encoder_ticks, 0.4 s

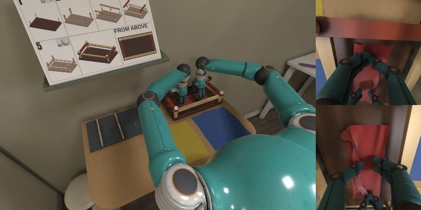R joints 108 53 -73 78 -89 90 45, 603 -168 52, 0 -2 -100, -100 -6 0, 18, tips 0 -18 145, 12 17 146, -12 17 146. L joints 118 25 -78 61 -90 86 64, 599 -41 51, 8 -1 -100, 100 6 8, 0, tips 0 7 146, 12 -3 147, -12 -4 148. Torso joints 380. Base. Camera -29 322 719, 68 -24 -69, -36 -93 -3
3277,2656,1223,2934,1033,3076,2562,18,0,-18,145,12,17,146,-12,17,146,3388,2338,1156,2742,1023,3021,2779,0,0,7,146,12,-3,147,-12,-4,148,380,0,0,2048

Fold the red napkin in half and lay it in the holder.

3277,2656,1223,2935,1033,3076,2562,19,0,-18,146,12,18,147,-12,18,147,3386,2317,1165,2688,1054,3048,2743,0,0,-5,141,12,6,143,-12,7,143,380,0,0,2048
